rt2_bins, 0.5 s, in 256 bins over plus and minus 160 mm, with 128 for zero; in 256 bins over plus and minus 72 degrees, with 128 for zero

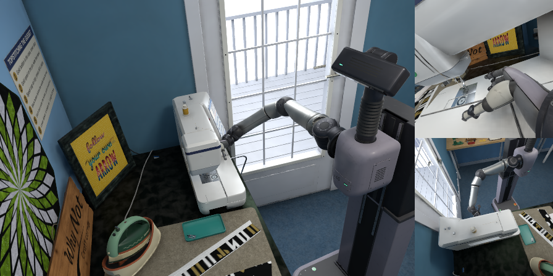R 419 -506 128, 48 83 -29, 87 -50 0, 60, tips 13 -11 103, 13 87 105, 5 36 62, -8 34 55. Base. Camera 837 703 1127, -26 -78 -57, -92 37 -10

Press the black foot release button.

0 169 163 121 128 129 131 66 128 128 128 128 128 128 128 128 128 128 128 128 128 128 128
